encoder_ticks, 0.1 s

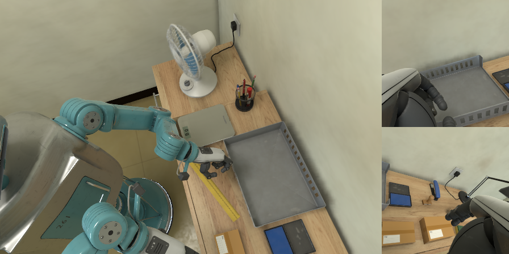R joints 120 1 -90 89 -103 90 -91, 476 77 338, 0 0 -100, 100 0 0, 96, tips 15 -12 123, 21 106 124, 4 106 125. L joints 21 33 -5 135 12 -108 81, 467 317 178, 36 -26 -90, -57 -82 1, 5, tips 17 -32 107, 18 -61 108, 6 -44 71. Torso joints 319. Camera 581 150 996, -32 30 -90, 86 49 -14
3415,2056,1024,3062,871,3068,1007,96,15,-12,123,21,106,124,4,106,125,2289,2423,1992,3589,2179,817,2968,5,17,-32,107,18,-61,108,6,-44,71,319

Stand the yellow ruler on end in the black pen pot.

3415,2056,1024,3062,870,3068,1007,96,15,-12,123,21,106,124,4,106,125,2286,2422,1982,3580,2168,821,2969,12,17,-26,107,17,-68,108,6,-43,73,319
